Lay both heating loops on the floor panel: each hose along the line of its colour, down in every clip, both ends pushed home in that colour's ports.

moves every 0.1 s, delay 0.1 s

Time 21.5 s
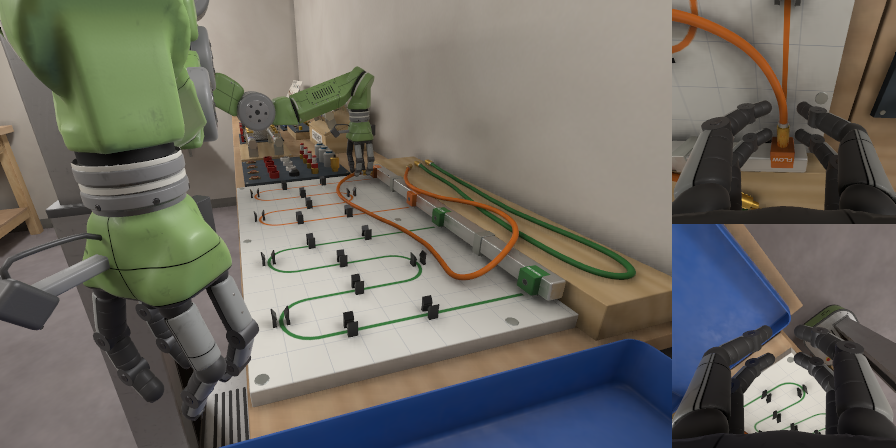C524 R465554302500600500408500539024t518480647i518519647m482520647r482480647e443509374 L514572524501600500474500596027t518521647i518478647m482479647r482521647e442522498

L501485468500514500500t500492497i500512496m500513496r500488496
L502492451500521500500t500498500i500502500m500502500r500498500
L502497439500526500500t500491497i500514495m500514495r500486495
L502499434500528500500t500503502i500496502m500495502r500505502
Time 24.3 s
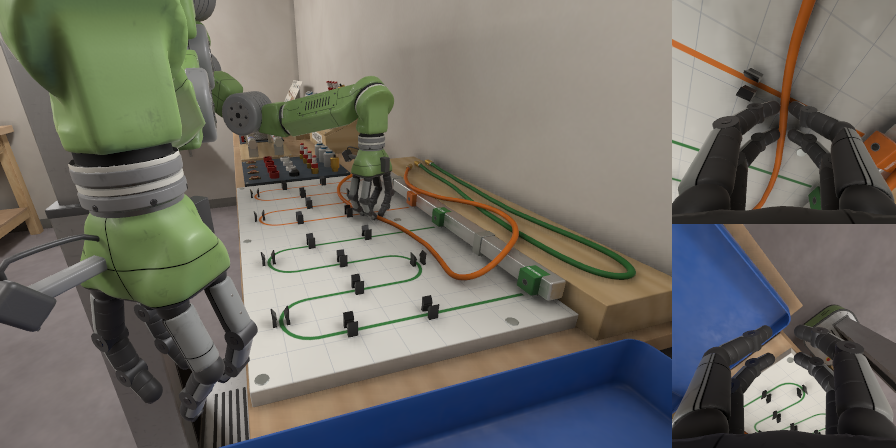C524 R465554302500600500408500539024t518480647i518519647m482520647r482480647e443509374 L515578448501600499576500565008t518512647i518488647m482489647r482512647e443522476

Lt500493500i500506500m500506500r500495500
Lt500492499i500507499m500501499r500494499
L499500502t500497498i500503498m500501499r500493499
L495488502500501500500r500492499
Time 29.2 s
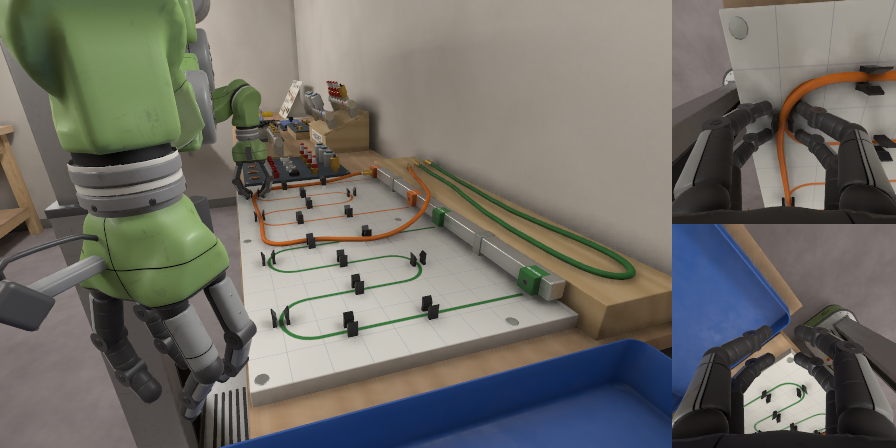C524 R465554302500600500408500539024t518480647i518519647m482520647r482480647e443509374 L437577492500600500599500512026t518521646i518479646m482479647r482522647e362523478

L506482488500507500500
L510481475500495500500t500498500i500502500m500502500r500497500
L515486462500485500500t500496499i500506498m500506498r500494498e522508562
L518492452499478500500t500494498i500510497m500510497r500490497e541513557
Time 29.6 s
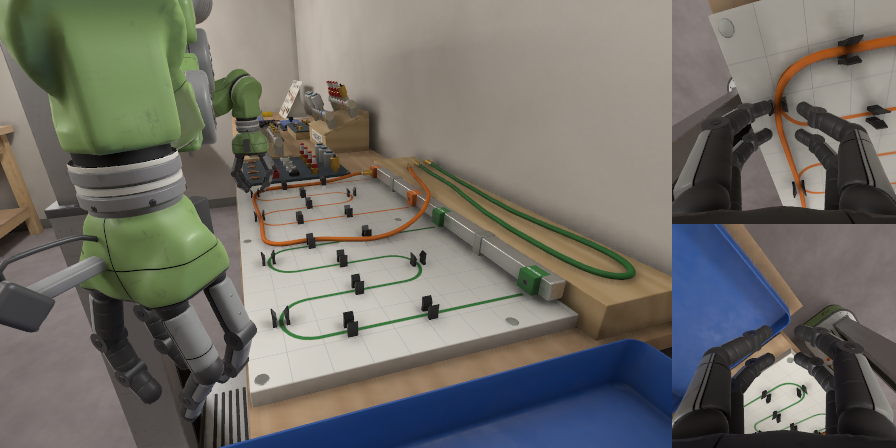C524 R465554302500600500408500539024t518480647i518519647m482520647r482480647e443509374 L439571487500600501600500505027t518521646i518478647m482478647r482521647e364524488

L521497443499474500500t500501500i500499500m500500501r500500501e557518539
L522499438499472500500t500498500i500503500m500503500r500497500
L523499434499471500500t500502502i500496502m500496502r500504502
L523499434498470500500t500501501
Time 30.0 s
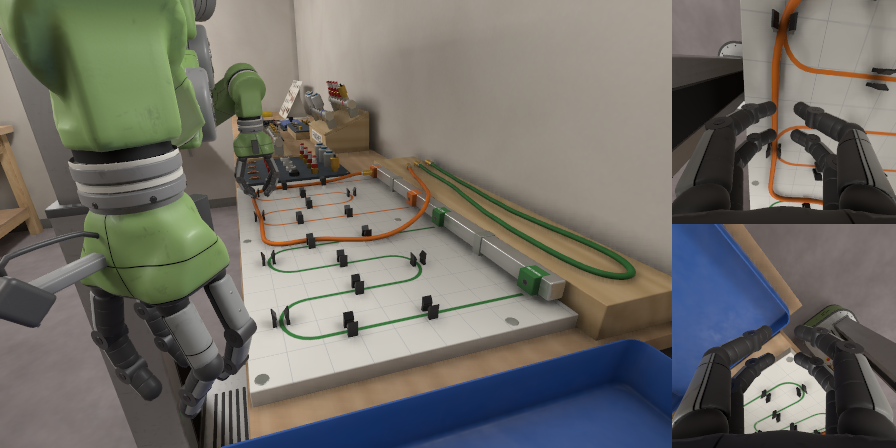C524 R465553302500600500408500539024t518480647i518519647m482520647r482480647e443509374 L448569461501600501590499543018t518517646i518484645m482484646r482516646e392532503

L523499435498470500500
L523499436498471500500
L522499438499472500500
L521498440499472500500
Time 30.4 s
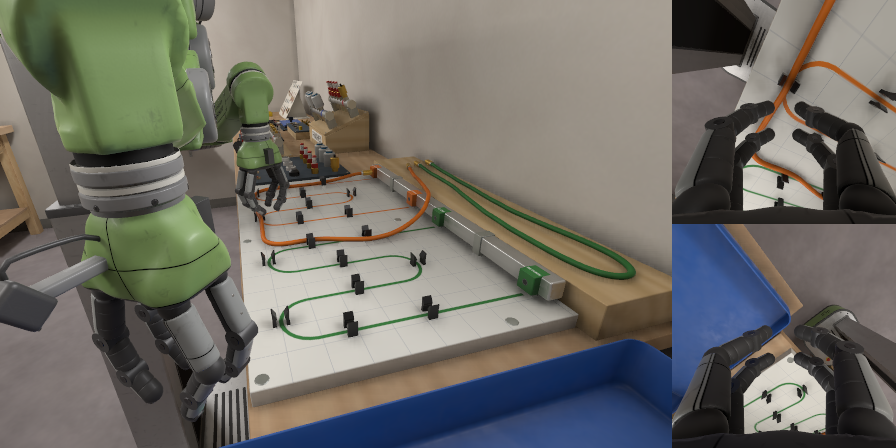C524 R465554302500600500408500539024t518480647i518519647m482520647r482480647e443509374 L455569437500600501569499572022t518519647i518481647m482481647r482519647e408535491

L518498452498477500500
L513498468498484499500
L507499484499491499500
L503499495
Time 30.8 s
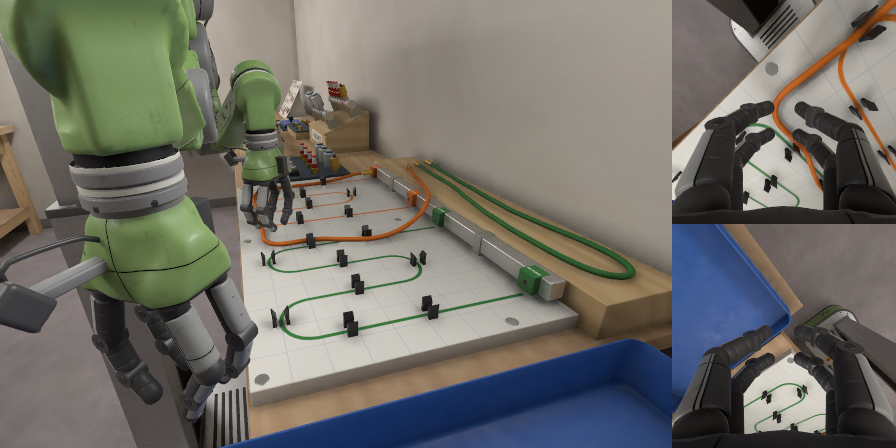C524 R465554302500600500408500539024t518480647i518519647m482520647r482480647e443509374 L462569415501600501542499591022t518519647i518481647m482481647r482519647e421534474

hold
hold
L499506501
L498512501499499501500
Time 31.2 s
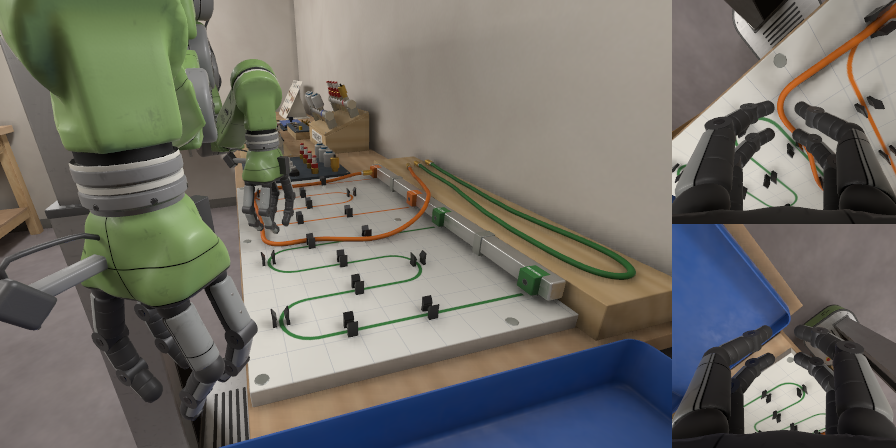C524 R465554302500600500408500539024t518480647i518519647m482520647r482480647e443509374 L462569415501600500540500592022t518519647i518481647m482481647r482519647e421534473

L498518501e497506505
L499520502t500497500i500503500m500503500r500497500e496504506
L499517502500499500500t500495500i500505500m500506500r500494500
L499511501t500495500
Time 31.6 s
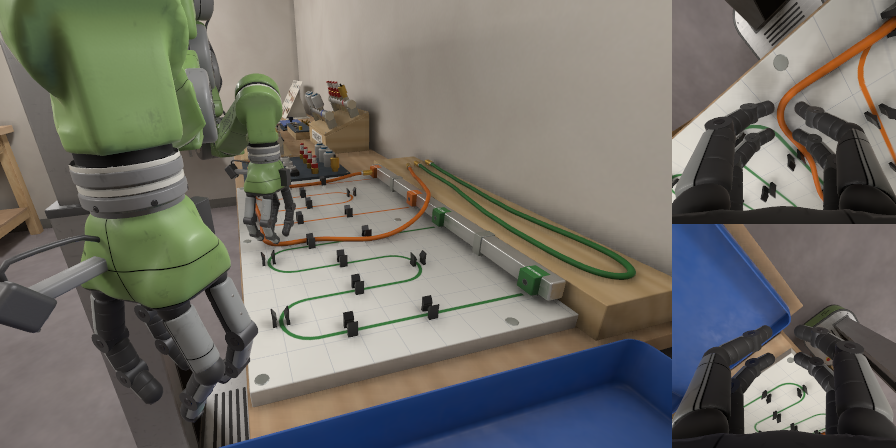C524 R465554302500600500408500539024t518480647i518519647m482520647r482480647e443509374 L462576415500600500539500592019t518518647i518482647m482482647r482518647e420537475

L499504500t500495500i500505500m500506500r500494500
Lt500495500i500505500m500506500r500494500
Lt500495500i500505500m500506500
Lt500494499i500506499m500507499r500493499
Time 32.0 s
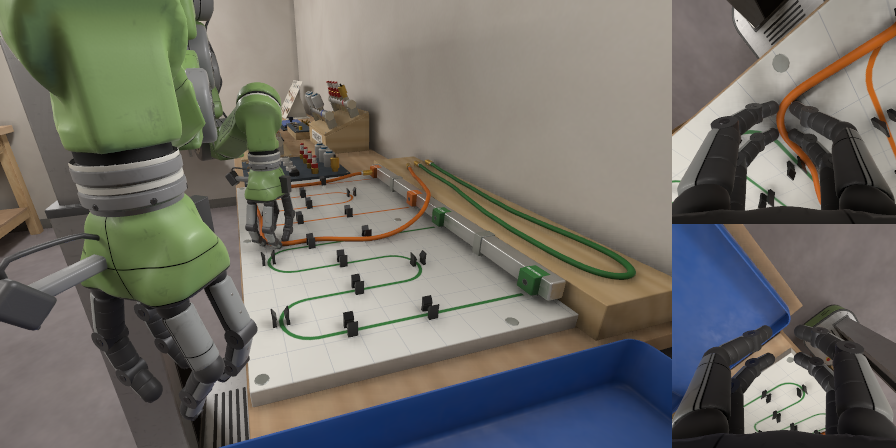C524 R465554302500600500408500539024t518480647i518519647m482520647r482480647e443509374 L462578415500600499538501592010t518513647i518487647m482487647r482513647e420537475

Lt500493499i500507499m500508499r500492499
Lt500493499i500507499m500508499
L500501502t500494497i500508496m500509496r500491496
L502491504500502500500t500486494i500519492m500520491r500480491
L505478506500504500500t500480490i500528486m500528485r500472485
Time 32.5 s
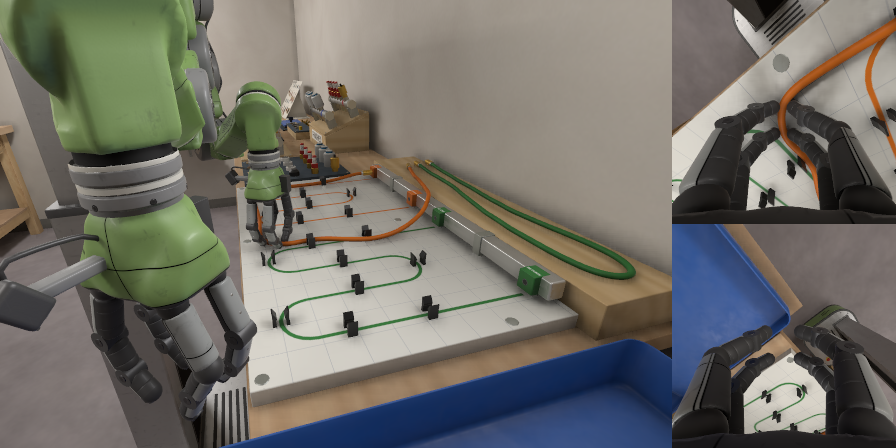C524 R465554302500600500408500539024t518480647i518519647m482520647r482480647e443509374 L462577415500600499539500592007t519510648i518488648m482489648r482511648e420537475

L512467510500508500500t500479489i500529484m500529484r500471484
L519464516500512500500i500529485
L532463527500521500500
L543465539501530500500
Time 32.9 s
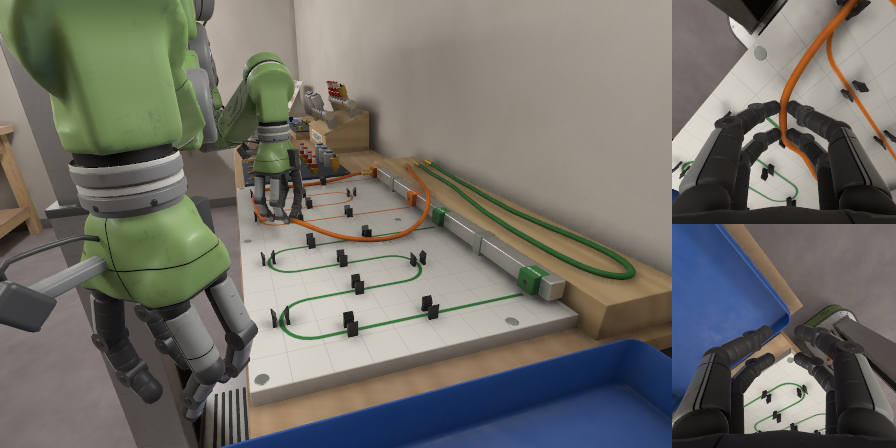C524 R465554302500600500408500539024t518480647i518519647m482520647r482480647e443509374 L471562421500600499555501583005t519510648i518488647m482490648r482510648e423528475

L549469549501537500500
L550474554500540499500
L546482560500543499500
L541489564500544498500
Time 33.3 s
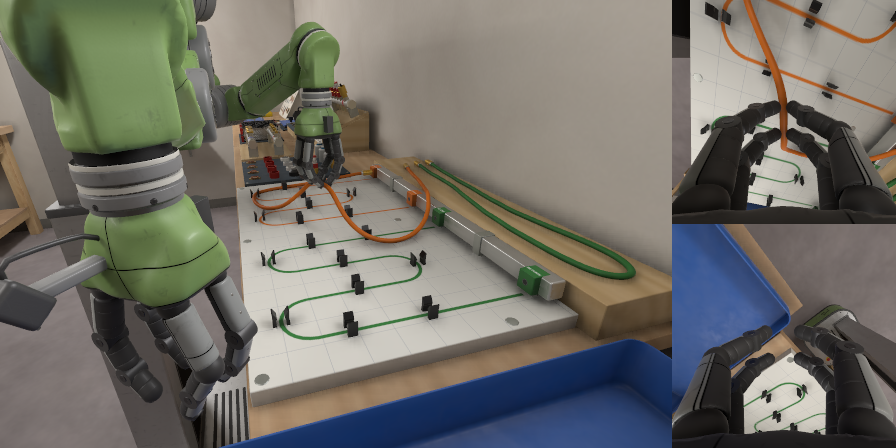C524 R465554302500600500408500539024t518480647i518519647m482520647r482480647e443509374 L489552439499600499588502548005t519509648i518489647m482490648r482510648e427518477

L532495566501543498500
L525498566501542498500
L515500563501539499500
L508500557501535499500
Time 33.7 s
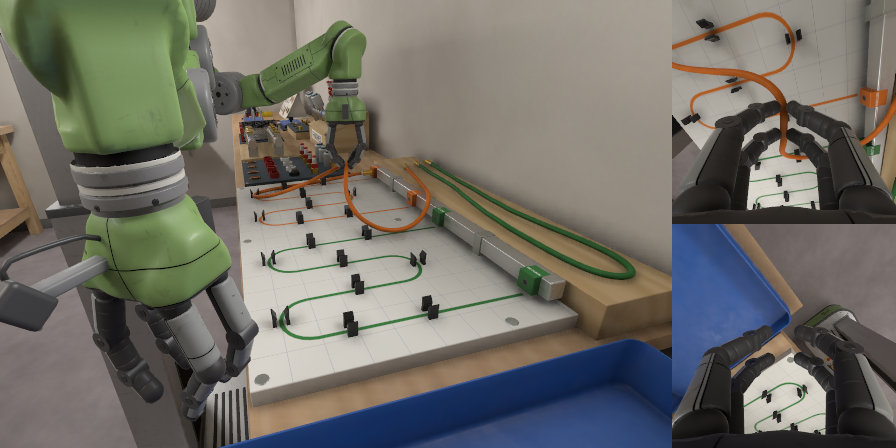C524 R465554302500600500408500539024t518480647i518519647m482520647r482480647e443509374 L502551466499600499599501490005t519509648i518489647m482490648r482511648e431511482

L504500547501529499500
L504502536501521499500
L508513522501506499500
L512526511500492499500
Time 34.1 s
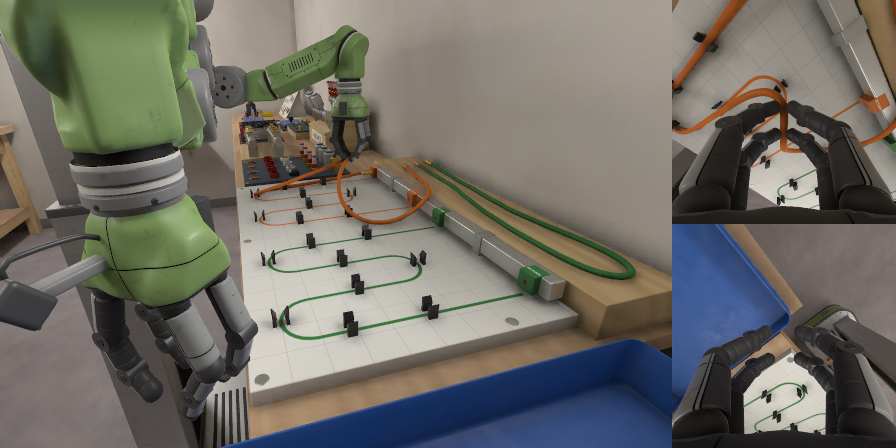C524 R465554302500600500408500539024t518480647i518519647m482520647r482480647e443509374 L506553484499600499590500456005t519509648i518489647m482490648r482511648e431508487

L515537505501481499500
L514542504501475499500
L508535503500473499500
L501523503500473499500
